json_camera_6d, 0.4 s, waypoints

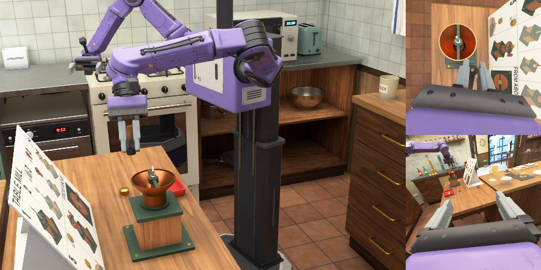R -466 -254 1799, 7 43 -90, -100 3 -7, 94. L -174 29 1106, 10 98 -19, -99 8 -14, 21. Base. Camera 650, -2 -93 -36
{"right": {"position": [-0.466, -0.254, 1.799], "rotation": [-0.003, -0.904, -0.427, -0.997, 0.035, -0.065], "gripper": 0.094}, "left": {"position": [-0.174, 0.029, 1.106], "rotation": [0.118, -0.197, -0.973, -0.988, 0.078, -0.136], "gripper": 0.021}, "base": [0.000, 0.000, 0.000]}

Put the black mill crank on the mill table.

{"right": {"position": [-0.466, -0.254, 1.799], "rotation": [-0.004, -0.904, -0.427, -0.997, 0.035, -0.065], "gripper": 0.094}, "left": {"position": [-0.285, 0.012, 1.230], "rotation": [-0.171, -0.185, -0.968, -0.982, -0.050, 0.183], "gripper": 0.000}, "base": [0.000, 0.000, 0.000]}
